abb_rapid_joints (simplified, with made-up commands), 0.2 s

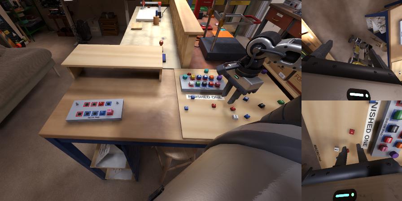R joints 99 118 -105 122 -98 85 -66, 217 -490 67, 1 0 -100, 95 -33 1, 29. L joints 152 77 -115 118 -60 115 -118, 290 340 315, 0 0 -100, 30 -96 0, 110. Torso joints 419. Base. Head -34 49. Camera 104 -44 440, 55 -37 -75, -56 -83 0
T_ROB_R: MoveAbsJ [98.5,118.1,-105.2,122.1,-97.5,85.4,-66.1], v10, fine, tool0;
T_ROB_R: g_MoveTo 29.1;
T_ROB_L: MoveAbsJ [151.9,77.2,-114.7,118.3,-60.3,115.2,-118.0], v10, fine, tool0;
T_ROB_L: g_MoveTo 110.0;
Set_torso [419.2];
Set_base [0.0,0.0,0.0];
Set_head [-34.4,48.6];

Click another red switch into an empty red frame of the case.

T_ROB_R: MoveAbsJ [96.5,123.4,-105.9,120.9,-98.5,82.6,-73.2], v200, fine, tool0;
T_ROB_L: MoveAbsJ [151.9,77.1,-114.7,118.2,-60.3,115.2,-118.0], v10, fine, tool0;
